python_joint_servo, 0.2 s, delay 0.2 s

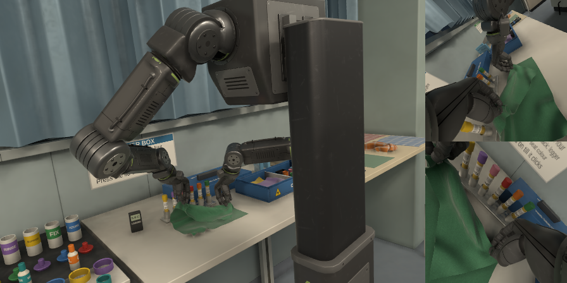R joints -5 14 -35 98 -7 -66 40, 364 -88 25, -21 0 -98, 98 0 -21, 0, tips 15 37 101, 17 50 105, 3 49 104, -11 46 102, -23 47 92. L joints 26 42 -68 101 53 -37 -19, 386 79 88, 1 -3 -100, -38 92 -4, 0, tips 12 -37 102, 17 -48 105, 3 -46 104, -11 -43 102, -23 -44 92. Torso joints 912. Base. Camera -464 632 473, 76 -63 -19, -65 -75 -10
right.servo_j([-0.082, 0.244, -0.615, 1.704, -0.124, -1.146, 0.701])
right.gripper.move(0.000)
right.move_thumb(0.015, 0.037, 0.101)
right.move_index(0.017, 0.050, 0.105)
right.move_middle(0.003, 0.049, 0.104)
right.move_ring(-0.011, 0.046, 0.102)
right.move_little(-0.023, 0.047, 0.092)
left.servo_j([0.454, 0.740, -1.183, 1.768, 0.928, -0.649, -0.326])
left.gripper.move(0.000)
left.move_thumb(0.012, -0.037, 0.102)
left.move_index(0.017, -0.048, 0.105)
left.move_middle(0.003, -0.046, 0.104)
left.move_ring(-0.011, -0.043, 0.102)
left.move_little(-0.023, -0.044, 0.092)
torso.move(0.912)
base.move(0.000, 0.000, 0.000)

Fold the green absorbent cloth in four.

right.move_thumb(0.015, 0.048, 0.096)
right.move_index(0.017, 0.039, 0.101)
right.move_middle(0.004, 0.045, 0.103)
left.servo_j([0.478, 0.722, -1.190, 1.717, 0.974, -0.638, -0.370])
left.gripper.move(0.001)
left.move_thumb(0.015, -0.050, 0.096)
left.move_index(0.017, -0.038, 0.101)
left.move_middle(0.003, -0.043, 0.103)
left.move_little(-0.023, -0.045, 0.092)
